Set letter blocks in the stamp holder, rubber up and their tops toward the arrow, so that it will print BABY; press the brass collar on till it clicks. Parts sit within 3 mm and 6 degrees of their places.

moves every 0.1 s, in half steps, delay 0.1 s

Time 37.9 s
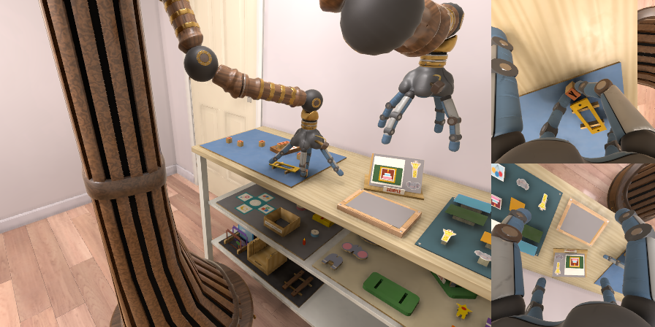C524 R614560442500600500458500591195t500390679i609500679m500609679r391500679e542490367 L555622511499600500461500408018t500519679i640500663m500481679r358500661e458518490

L502482507t500488492i495500504m500517489r507500506
L510478519t500488494i494500504r508500506
L524484542i494500505m501516491r508500506
L535494559i494500504r506500504
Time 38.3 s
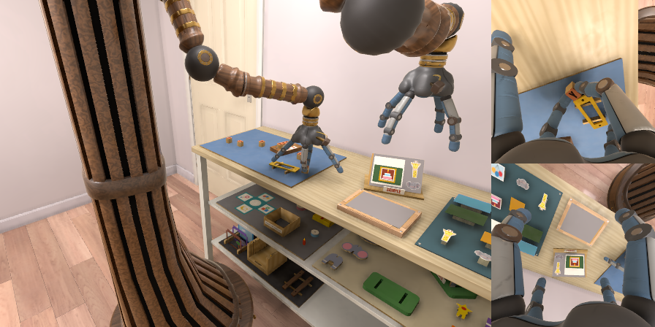C524 R614560442500600500458500591195t500390679i609500679m500609679r391500679e542490367 L557619513499600500461500408016t500518678i634500668m500482678r365500667e459517490

L535504559i492500505r506500504
L529510548
L515512527i494500503m500516491r505500503
L503512510i495500503
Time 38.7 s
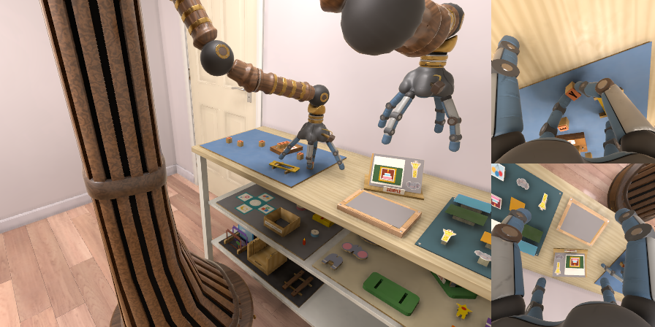C524 R615561442500600500458500591195t500390679i609500679m500609679r391500679e542490367 L565621525499600500461499408016t500518678i625500673m500482678r372500671e472513496

L497508501
L496504500i495500502r503500502
Li498500501
hold
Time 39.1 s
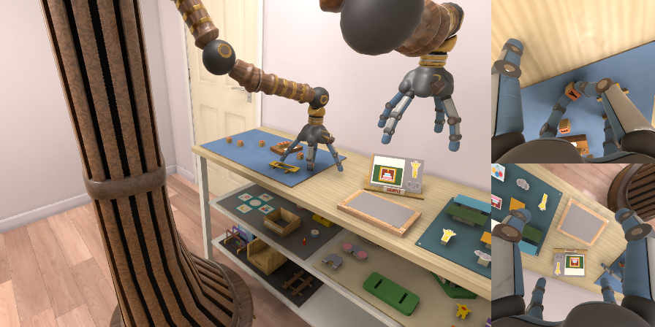C524 R614560442500600500458500591195t500390679i609500679m500609679r391500679e542490367 L565623525499600500461500408016t500518678i620500676m500482678r376500674e472513496

Li497500501r500500499
Li497500501r499500499
Lt500491495i499500500m500512493r499500499
Lt500497498i502500499m500504498
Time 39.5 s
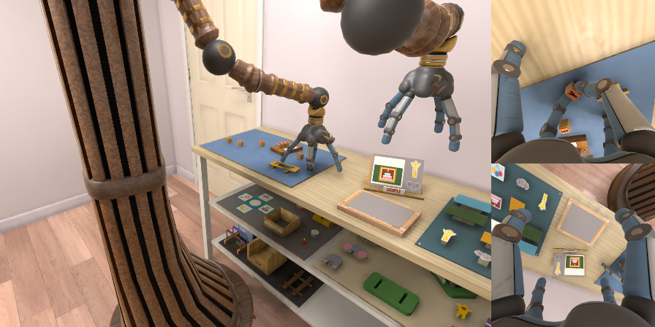C524 R615560442500600500458500591195t500390679i609500679m500609679r391500679e542490367 L565623525499600500461500408016t500518678i618500676m500482678r376500673e472513496

Lt500501500i503500499m500499500r501500501
Lt500502500m500499500
Lt500502500m500499500
Lt500502500m500498500
L497496501t500506500i505500498m500494500r496500498
